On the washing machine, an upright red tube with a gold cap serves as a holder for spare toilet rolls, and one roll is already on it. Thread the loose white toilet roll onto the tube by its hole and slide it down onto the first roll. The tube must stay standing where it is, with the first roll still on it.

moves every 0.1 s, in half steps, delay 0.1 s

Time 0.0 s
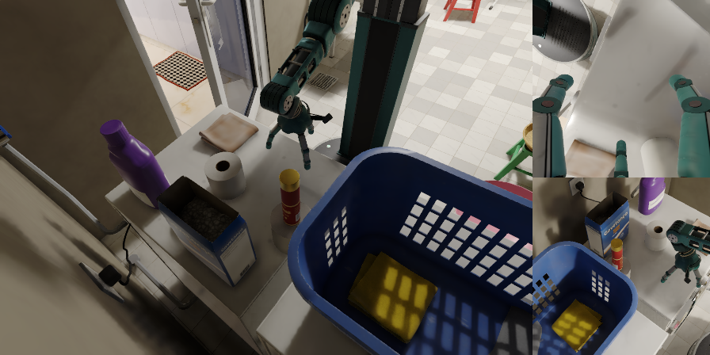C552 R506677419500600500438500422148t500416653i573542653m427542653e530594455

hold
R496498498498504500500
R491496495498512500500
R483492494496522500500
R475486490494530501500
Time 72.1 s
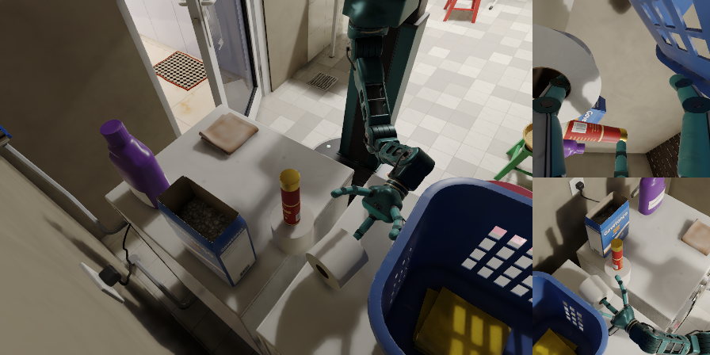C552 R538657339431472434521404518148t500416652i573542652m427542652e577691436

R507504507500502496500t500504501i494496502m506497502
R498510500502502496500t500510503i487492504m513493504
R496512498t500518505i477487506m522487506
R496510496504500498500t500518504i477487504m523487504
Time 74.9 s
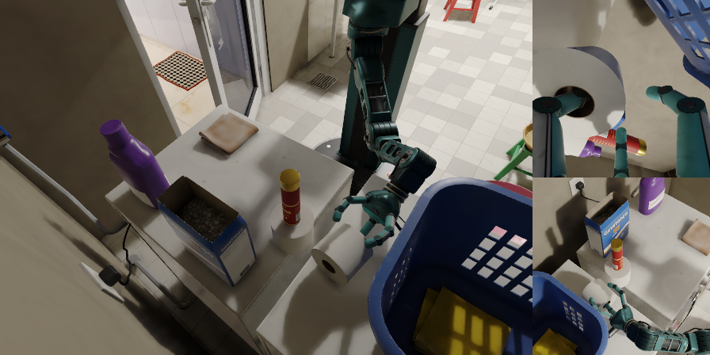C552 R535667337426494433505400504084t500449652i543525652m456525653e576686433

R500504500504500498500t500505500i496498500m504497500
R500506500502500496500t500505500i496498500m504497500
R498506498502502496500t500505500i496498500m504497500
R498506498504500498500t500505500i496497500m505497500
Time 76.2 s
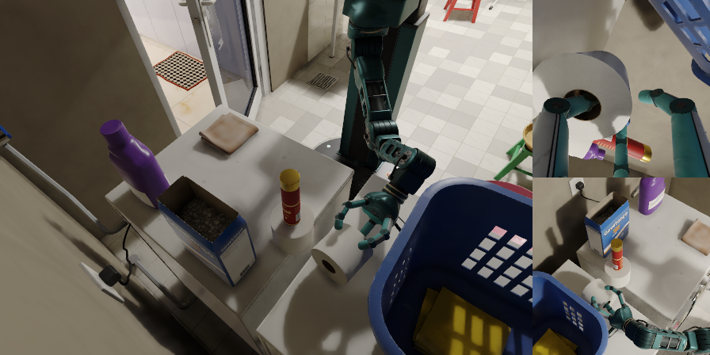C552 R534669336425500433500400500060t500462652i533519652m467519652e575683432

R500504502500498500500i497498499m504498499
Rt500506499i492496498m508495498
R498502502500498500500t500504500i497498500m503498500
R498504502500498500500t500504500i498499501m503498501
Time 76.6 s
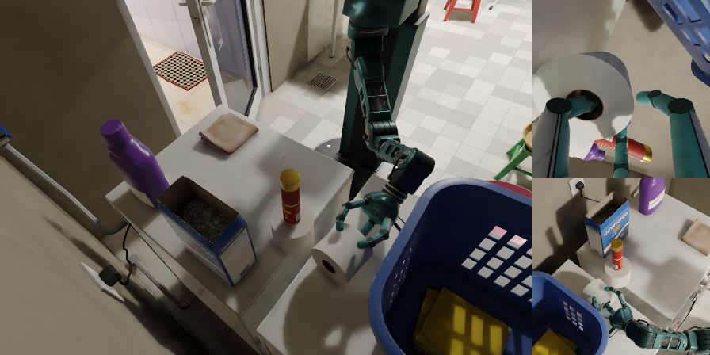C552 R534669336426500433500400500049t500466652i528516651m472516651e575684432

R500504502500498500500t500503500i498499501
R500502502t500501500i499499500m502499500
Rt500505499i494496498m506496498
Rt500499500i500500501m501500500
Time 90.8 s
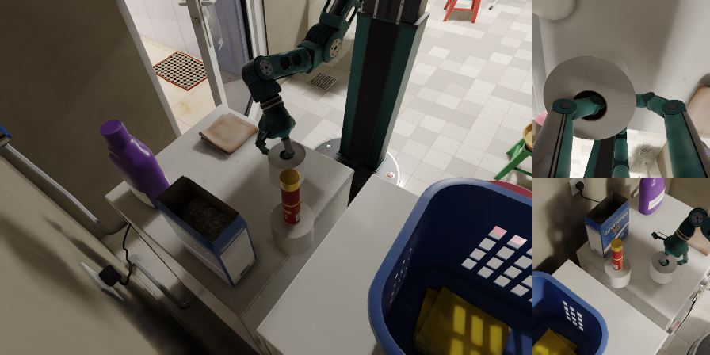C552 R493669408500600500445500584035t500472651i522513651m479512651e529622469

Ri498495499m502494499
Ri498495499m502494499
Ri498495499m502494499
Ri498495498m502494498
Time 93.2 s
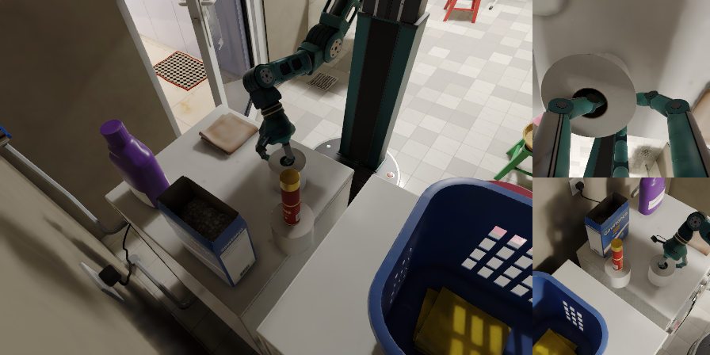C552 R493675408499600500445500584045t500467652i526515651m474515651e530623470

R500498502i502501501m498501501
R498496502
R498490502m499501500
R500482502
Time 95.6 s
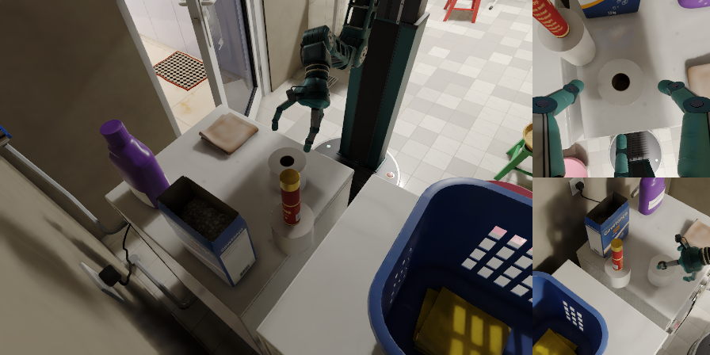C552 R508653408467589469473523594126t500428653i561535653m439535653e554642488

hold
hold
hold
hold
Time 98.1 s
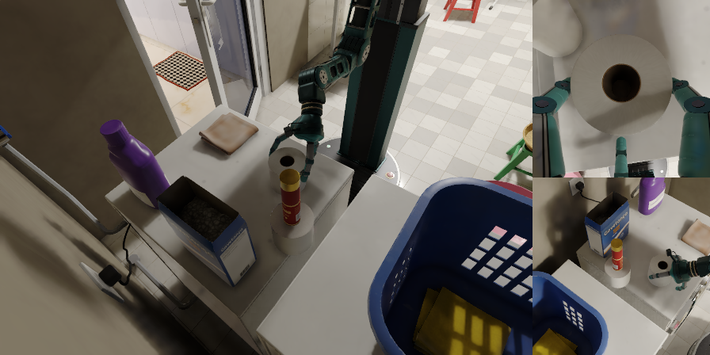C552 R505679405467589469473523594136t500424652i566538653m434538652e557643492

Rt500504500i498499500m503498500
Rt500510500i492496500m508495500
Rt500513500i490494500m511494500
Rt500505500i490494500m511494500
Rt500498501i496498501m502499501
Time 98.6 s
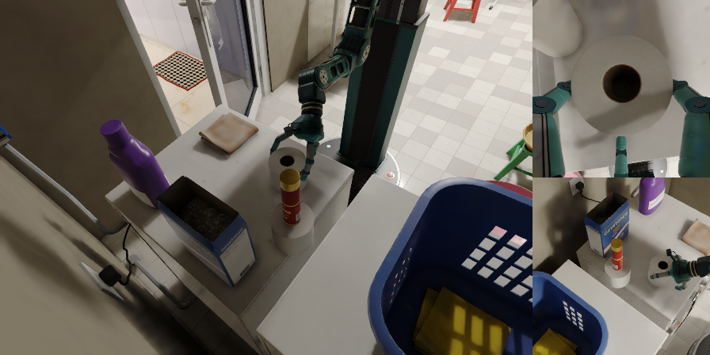C552 R505679405467589469473523594121t500431652i562536652m443533652e557643492

Rt500500501i494497502m501499501
Rt500503501i496498502m500500501
Rt500508501i493496501m505497501
Rm504498500
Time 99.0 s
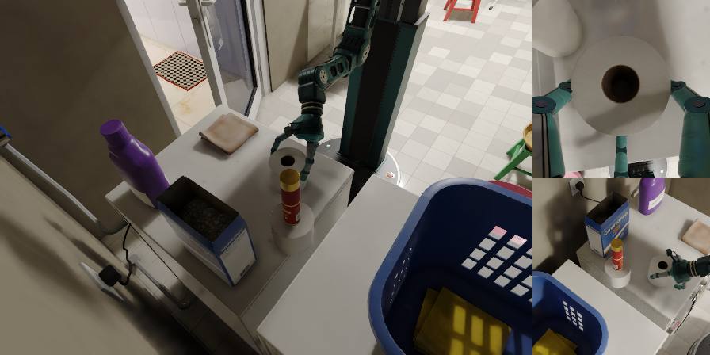C552 R505679405467589469473523594120t500428653i560535653m445532653e557643492

hold
Ri493495501
hold
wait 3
R500490502
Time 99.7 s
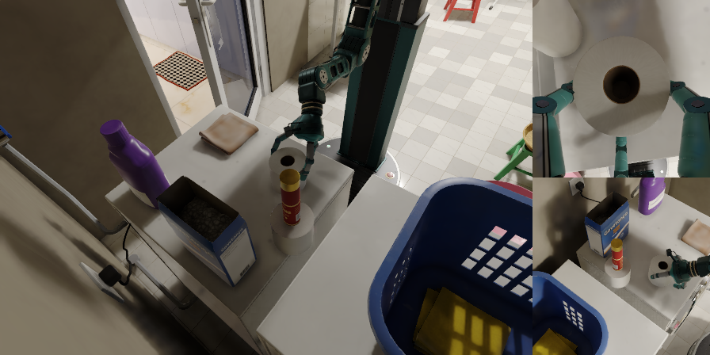C552 R505679405467589469473523593114t500431653i559534653m449529653e557643492

R500478502
R500462498
R500448498
R500436498
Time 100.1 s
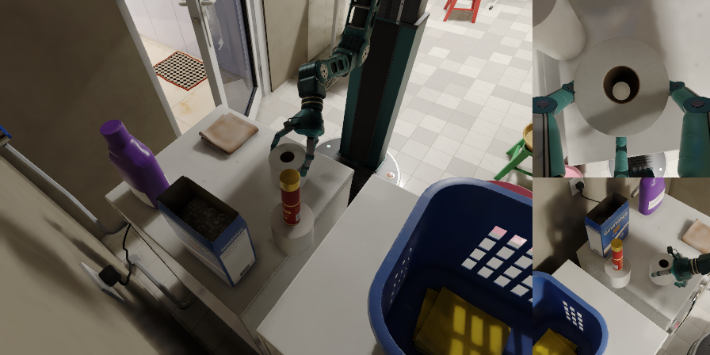C552 R505672405467589469473523594114t500432653i559534653m449529653e556643491

R500424496
R499412494t500504500i494495500
R499402492i494495500
R501398488t500503500i495495500
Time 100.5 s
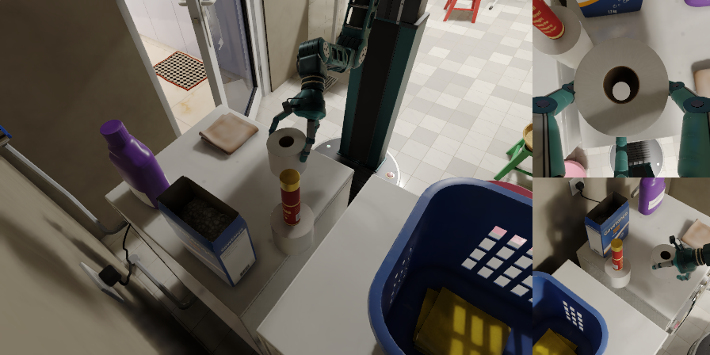C552 R505653404467589469473523593113t500432653i558534653m449530653e552640485

R501400486i495496501
R500402482i495496501
R500400476i496496501
R501402470t500504500i496495500
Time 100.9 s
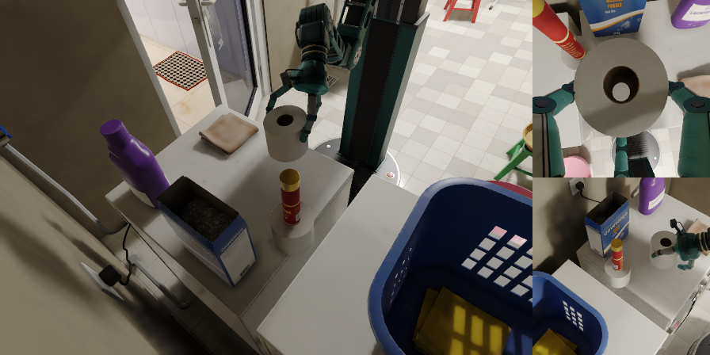C552 R505631400467589469473523593113t500432653i558534653m449530653e545632472

R502406464i496495500
R503410451i496495501
R502418441i496495501
R503430429i495495501
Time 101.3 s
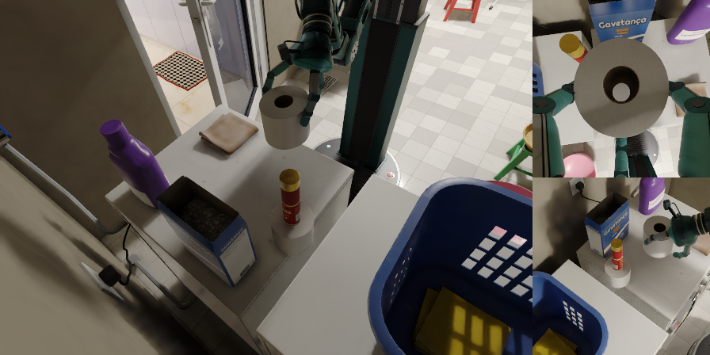C552 R506613391467589469473523594113t500432652i558534653m449530653e540622461

R504442419i495495501
R505460409i495495501
R504476405i496495501
R503488415i496495501
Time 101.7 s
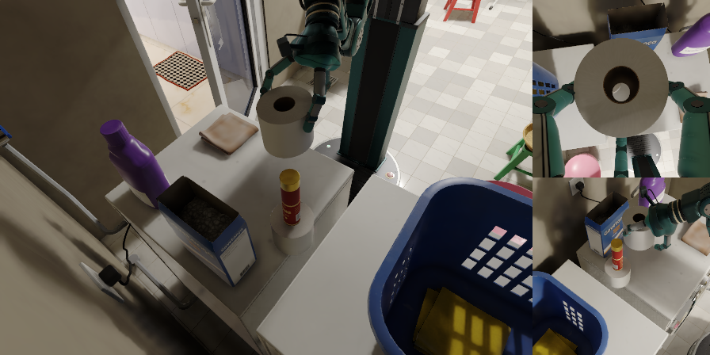C552 R506603373467590470473522594113t500432652i558534653m449530653e539606447

R503498429i496495500
R503502447i496494500
R500502464i496494500
R500502482i496495501
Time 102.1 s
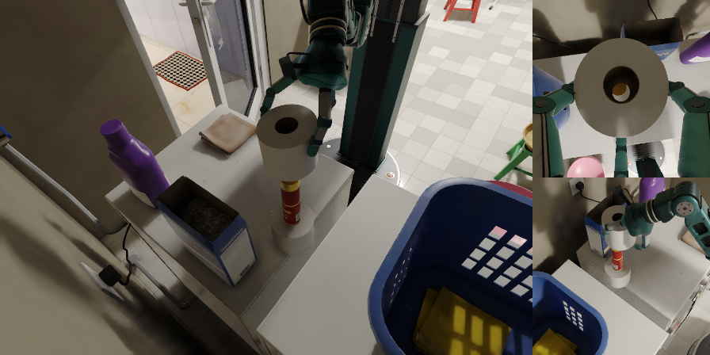C552 R507602358467590470473522594113t500432652i558534653m449530653e541596440

Ri496494501
R500500500i496494501
Rt499504501i496494501
Rt499504501i497494501
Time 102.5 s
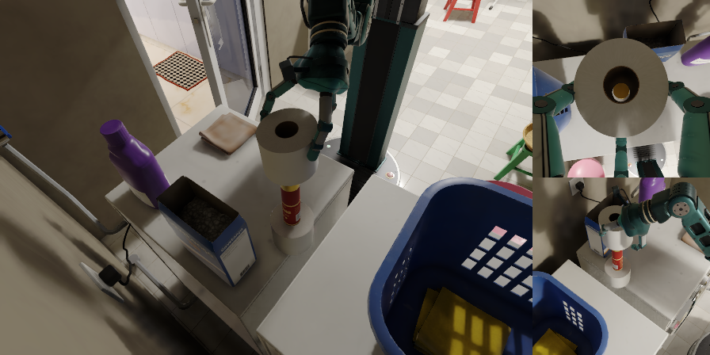C552 R506602357467589469473522594113t500432652i558534653m449530653e541595440

Ri497494500
R500500500i497494500
Rt499503500i496494500
Rt499503500i496494500
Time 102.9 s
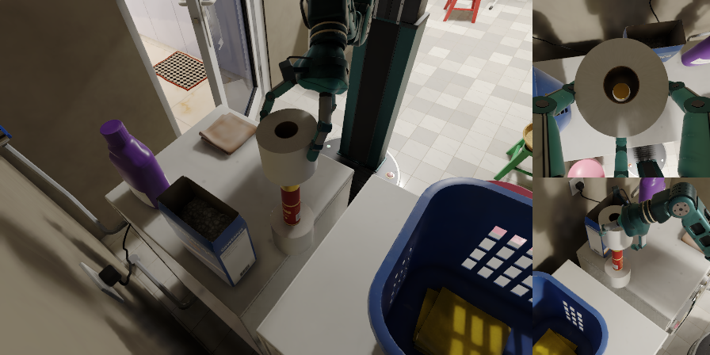C552 R506602357467589469473523594113t500433653i558534652m449530653e541595440

Rt499503500i497494501
Rt499504501i497494501
R502504500500500502500t499504501i497494501
R504510498500500504500t499504501i497494501
R507516493501500506500i497494500
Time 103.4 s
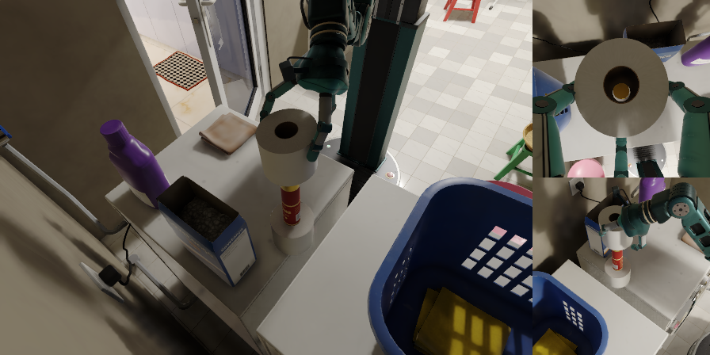C552 R507603357466589469473522594113t500433653i558534653m449530653e542596440

R509522493501500508500t499503500i496494500
R507524493501500508500t499503500i496494500
R506524495501500508500t499503500i496494501
R504520498501500506500t499504500i497494501
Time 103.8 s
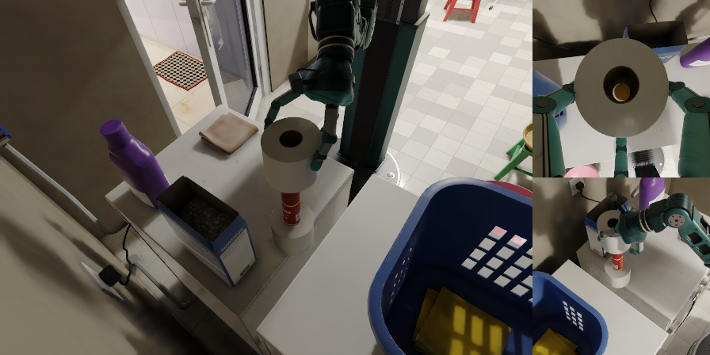C552 R508608355461587470471520594113t500432653i558534652m449530653e545599440

R502514500500500504500t499504501i497494501
R500508500t499504501i497494501
R500502500500500502500i497494501
Rt499503500i496494501
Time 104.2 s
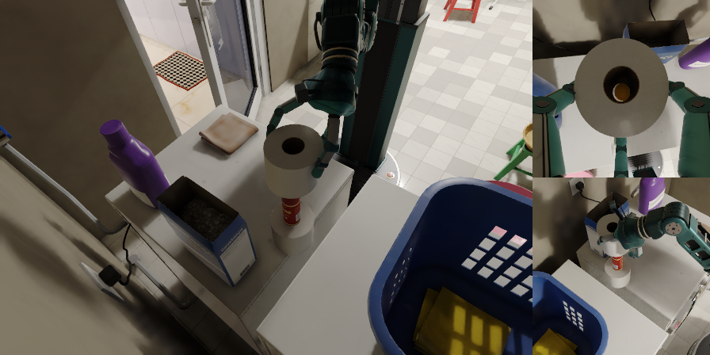C552 R508611355459586470471518594113t500433653i559534653m449530653e546600441

Rt499503500i496494500
Rt499503500i496494500
Ri497494500
Ri497494501
Rt499504501i497494501
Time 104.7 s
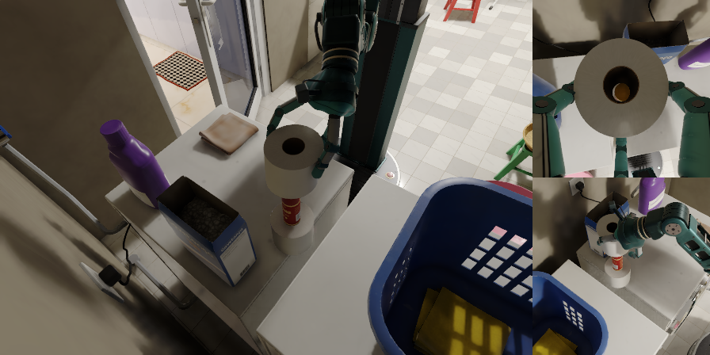C552 R508611355459586470471518594113t500432653i558534652m449530653e546600441

Rt499504501i497494501
R498500502i497494501
R498504502498500502500t499503500i496494501
R498504502t499503500i496494501
R500502500i496494500
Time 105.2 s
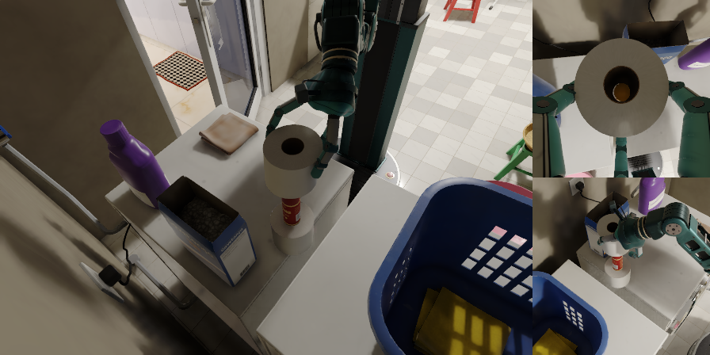C552 R508611355458586470471519594113t500433653i558534653m449530653e546601441

R500502500t499504500i497494500
R500504502t499504500i497494500
Ri497494501
Rt499503501i497494501
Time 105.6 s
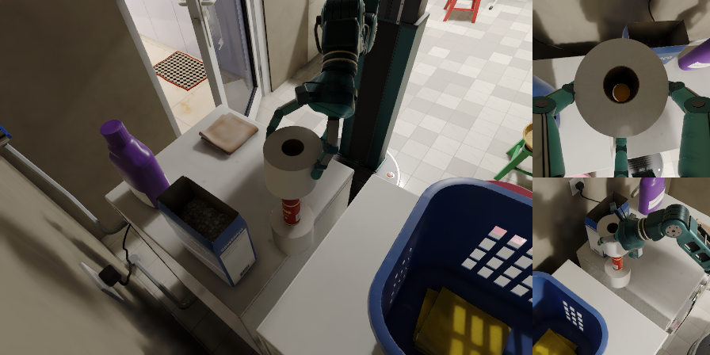C552 R508612355458586470471519594113t500432652i558534652m449530653e546602441

Rt499503501i497494501
Rt499504501i497494501
Rt499504500i497494500
Rt499504500i497494500
Rt499503500i496494500
Rt499503501i496494501
Rt499503501i497494501
Rt499504501i497494501
R498500500t499504500i497494501
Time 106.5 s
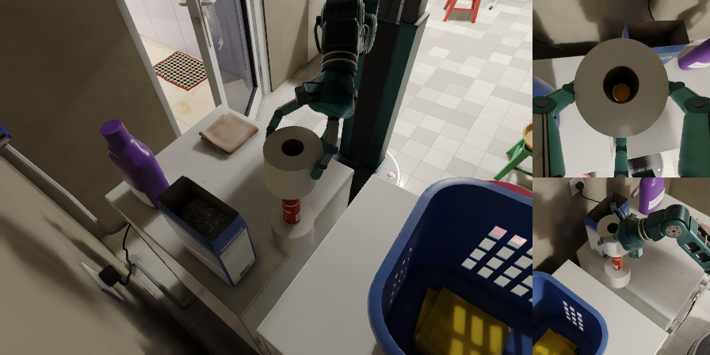C552 R508612355458586470471519594113t500432653i558534653m449530653e546602441

R496500502500500498500t499504500i497494501
R494500505498500498500t499504500i496494501
R495502507496500496500t499504500i496494500
R495502507496500496500i496494500
Rt499503501i496494501
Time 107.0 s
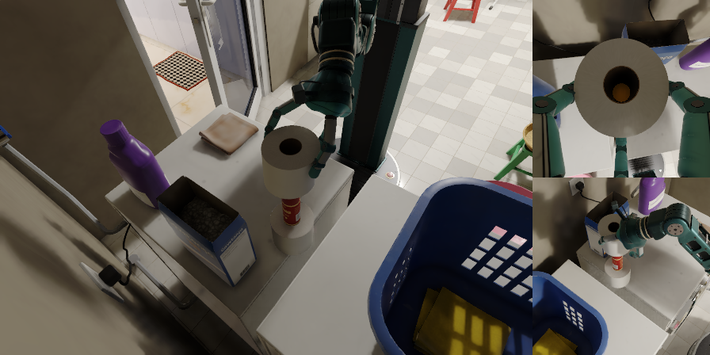C552 R507612356459586468471521593113t500432653i558534653m449530653e545603442

R498500502500500498500t499503501i497494501
R500500500t499504501i497494501
Ri497494501
Rt499504500i497494500
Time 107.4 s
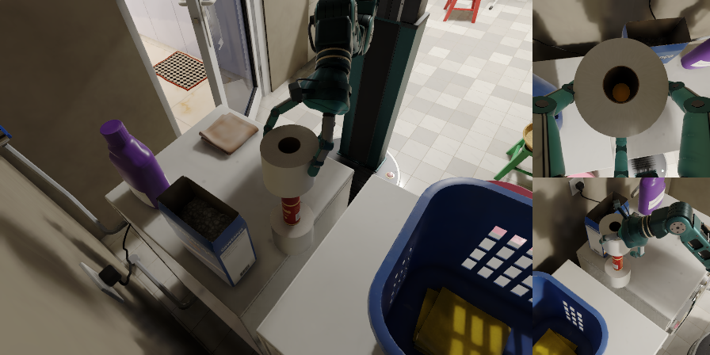C552 R507612356461586467471522593113t500432653i558534653m449530653e544603443

Rt499504500i497494500
Rt499504500i497494500
Rt499504501i497494501
Rt499503501i497496501
Rt500501500i499498500
R498500502t500499500i501500500
Rt500499500m499501500
R498498502t500498500i502501500m498501500
Rt500498500i502501500m497502500
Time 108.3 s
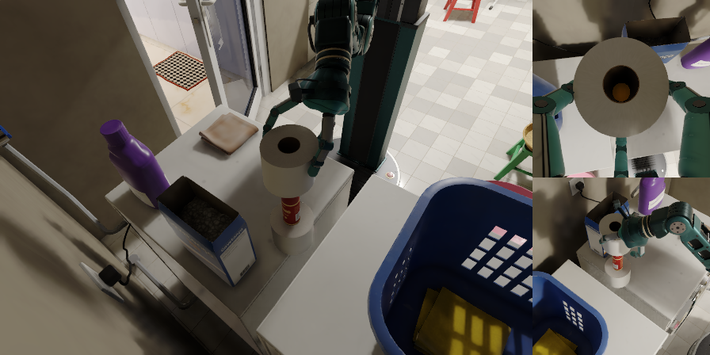C552 R507612357461586468471522593115t500430653i560534652m448530653e544603443

Rt500497500i503502500m496502500
R500500502t500497500
R500500502498500498500i501500500
Rt500500499i499499500
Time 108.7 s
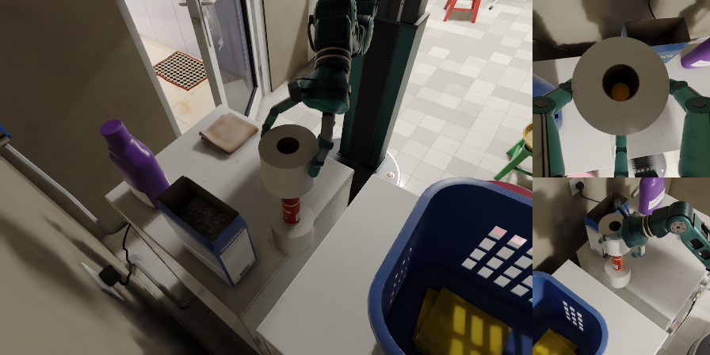C552 R507612357461586467471522593123t500427653i563536652m445532653e544604443

R500502500498500498500t500501500
R500504500498500498500
R500504502498500498500
R502504502498500498500
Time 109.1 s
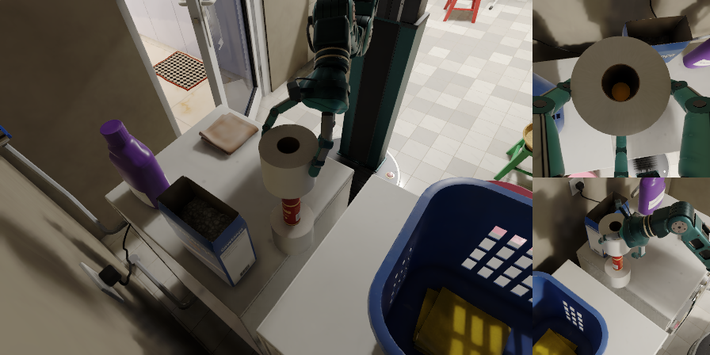C552 R507613357462586466472524593122t500427652i562536652m445532653e544604444

R502506500498500498500
R500508500
R500506500i499499500
R500504500
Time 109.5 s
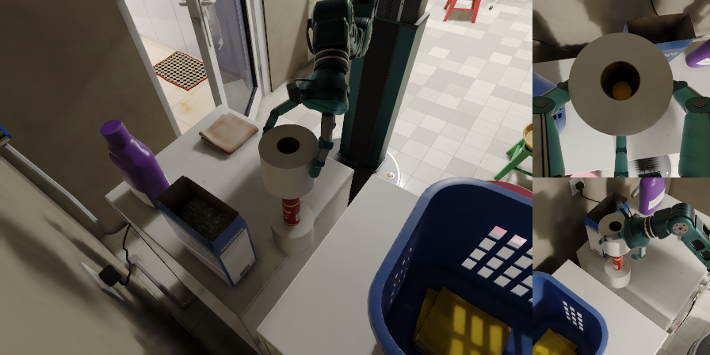C552 R507614357463586465472526592122t500427652i562536652m445532653e544606445

Rt500501500
R500500500
hold
Rt500501500
Ri499499500
Rt500503500m501500499
Rm502499499
Rm503498499
R498500500t500505501i494497501m502499500
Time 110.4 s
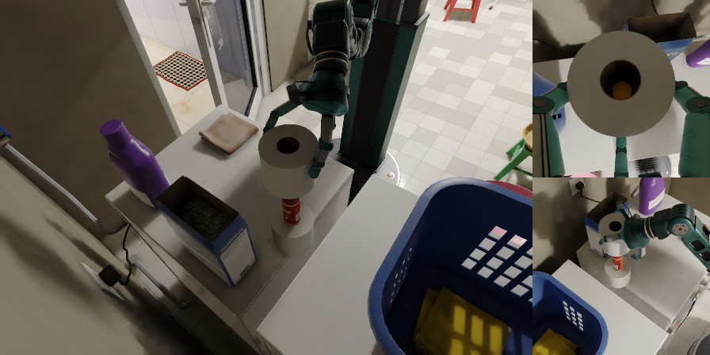C552 R507614357463586465472526592120t500428652i562536652m446531652e544606445

Rt500507501i491495502m504498501
hold
R500500498t500507501i491495501m504498500
hold
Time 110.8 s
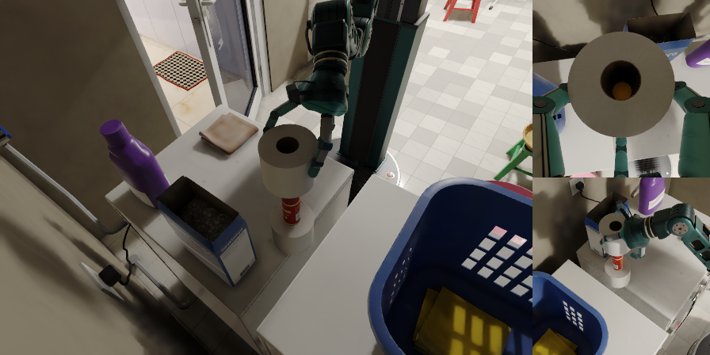C552 R507614357463586465472526592114t500431652i560535653m450529653e544606444

hold
Ri492496501
R498502500500500498500
hold
hold
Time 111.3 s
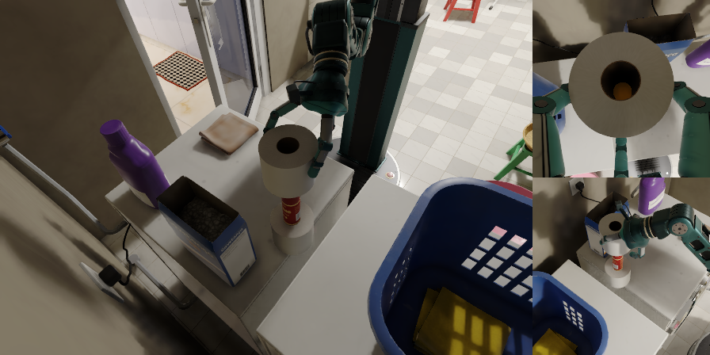C552 R507614357463586465472526592112t500431652i560534652m452528653e544605444

hold
R500498498
R502496498
R502494498498500500500
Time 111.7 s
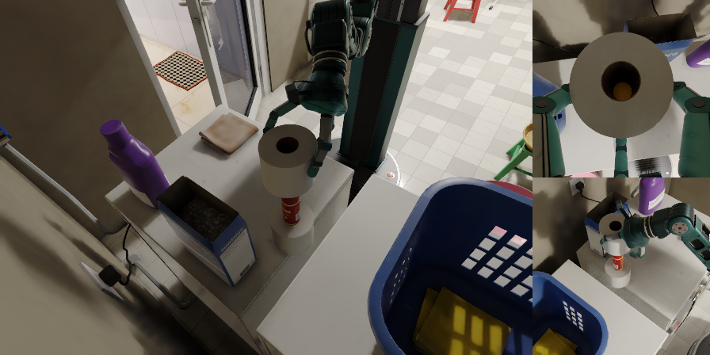C552 R507614357463586465472526592112t500432653i559534652m452528653e544605444

R504492498498500502500
R508492495501500506500
R510494495503500508500
R508498495503500506500
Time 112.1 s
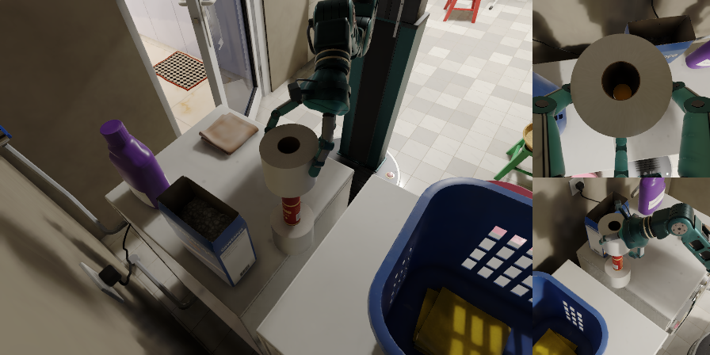C552 R507613356462585465471525592111t500432653i559534653m452528653e545605444

R506500495502498504500i493497500
Ri493497500
Ri493498500
R500498500i493498501
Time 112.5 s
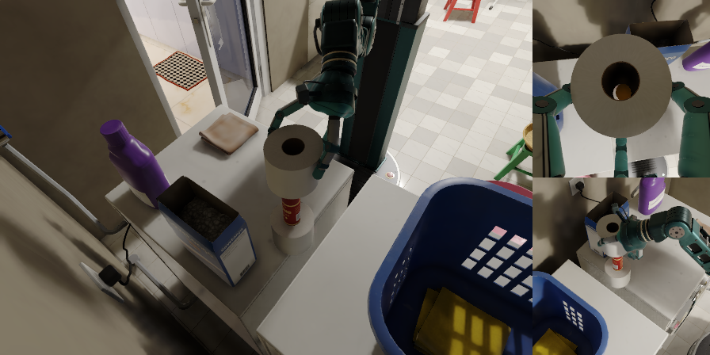C552 R509613355459585466470523593110t500432653i558533652m452528653e546604443

Ri493498501
Ri493498501
Ri493498501
Ri493498501
Ri493498501
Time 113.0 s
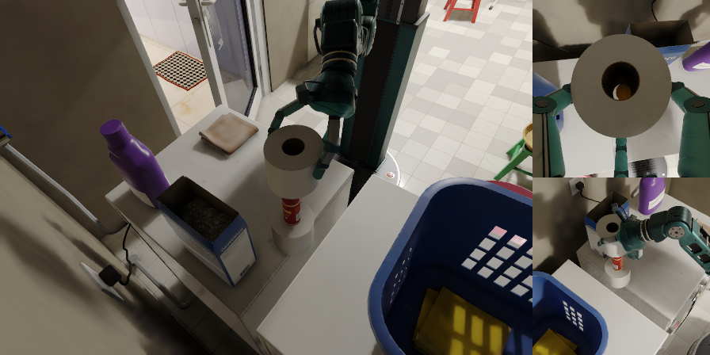C552 R509613355459585466470523593110t500432653i558533653m452528653e546604443

Ri493498500
R500500502500500502500i493498500
R500502500498500504500i494498500
R500504500499500506500t500505500i494498501
R498504502499500506500i494498501
Ri494498501
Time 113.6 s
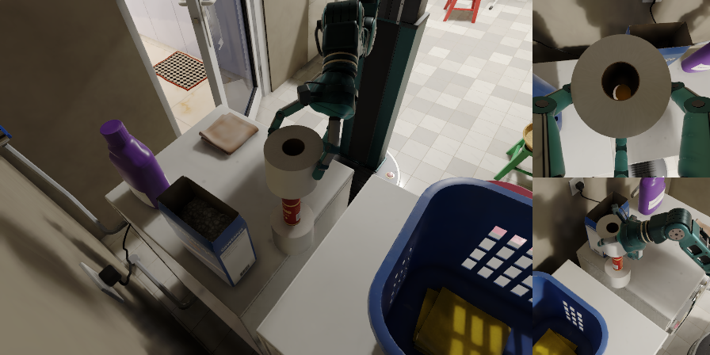C552 R508613355457583466469522592110t500433653i558533652m452528653e547606443

Ri493498501
Rt500503501i493498501
Ri493498501
Ri493498501
Ri493498500
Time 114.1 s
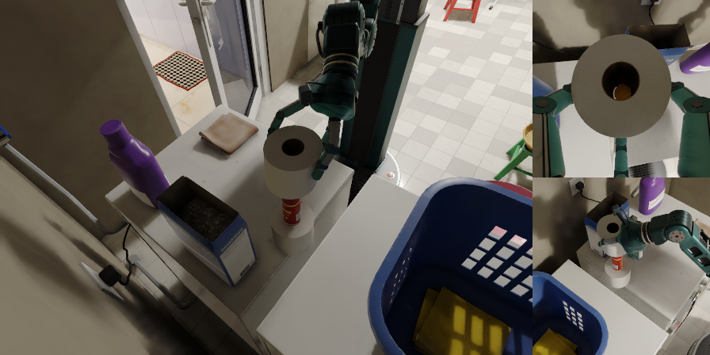C552 R508614355456583465469522592110t500433653i557533653m452528653e547606443

Ri493498500
Ri493499500
Ri493499501
R500500502i493499501
R498502504i493499501
R496502504i493499500
R496500504498500500500i493499500
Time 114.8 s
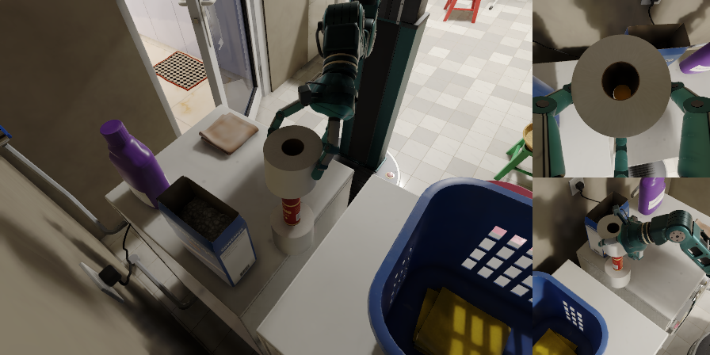C552 R508614356456583465469522592110t500433653i558533653m452528653e547606444

R496500504i493499500
R496500504i493499501
R496500504i493499501
R498500502i493499501
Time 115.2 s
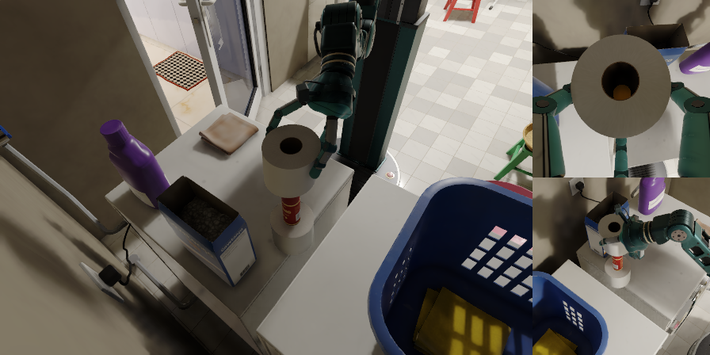C552 R507614356456582464469523592110t500432653i557533653m452528653e546607444

Ri493499501
Ri493499500
Ri493499500
Ri493499500
Ri494499501
Ri494499501
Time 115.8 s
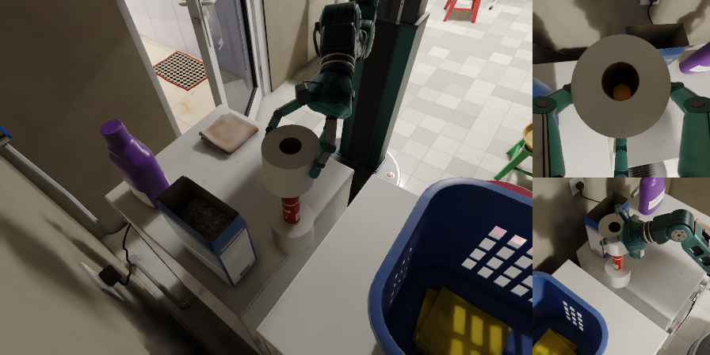C552 R507614356456582465469523592110t500433653i557533653m452528653e546607445

Ri493499501
R500498502498500498500i493499500
R498498502498500496500i493499500
R498500502498500496500i493499500
R498500502i494499501
Ri494499501
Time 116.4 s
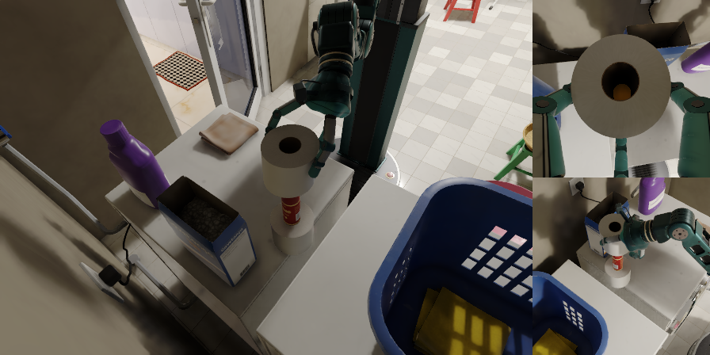C552 R507614357458583463469525592110t500432653i557533652m452528653e545607445

Ri493499501
Ri493499500
Ri493499500
Ri493499500
Ri494499501
Rt500503500i495500501m499501500
R500498502500498500500t500502500i496500501m498501500
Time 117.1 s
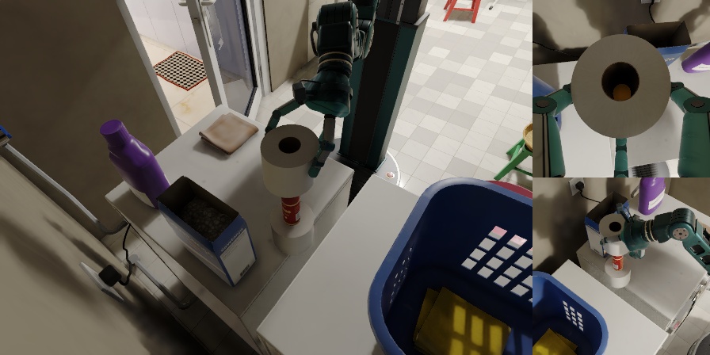C552 R507614357458583463469525592110t500433653i557533653m452528653e545608445

R498500502500494500500i497500500m497502500
R496500504498492500500i498500500
R496500504498492498500t500501500i499500500m499500500
R498500504500492498500t500501500m502499500
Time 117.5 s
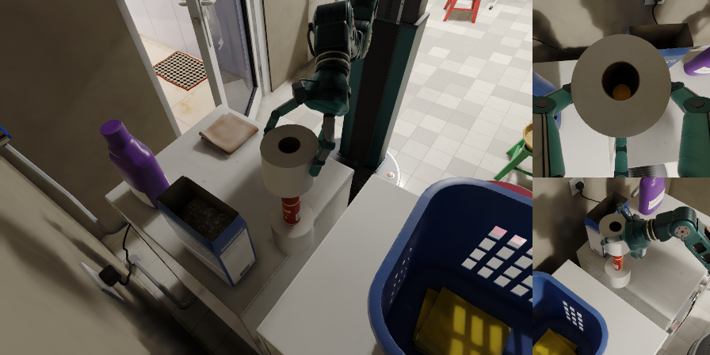C552 R506614357460583460465526590113t500432653i558534653m449529653e544608446

R498500504500492498500t500499500i500500501m501500500
R498500502498492498500t500498500i501501500m499500500
R496500502498494498500t500498500i502501500m498501500
R496502502498494496500t500497500i502501500m497502500
